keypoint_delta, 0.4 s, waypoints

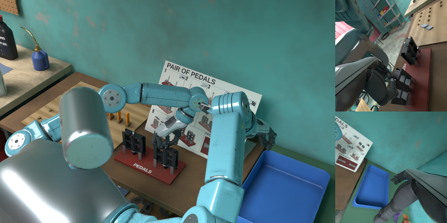R 220 705 756, 0 100 0, 83 0 56, 96, tips 15 -12 123, 21 106 124, 4 106 125. L 4 951 1040, 1 100 -1, 94 0 35, 2, tips 17 -34 106, 19 -58 107, 6 -45 63. Base. Camera 1067, 1 60 80, 100 -1 0

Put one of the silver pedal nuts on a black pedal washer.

R500501500501501501501501501t500500500 L501500500494500499501500506t500494497i501508496m500500500 B500500500
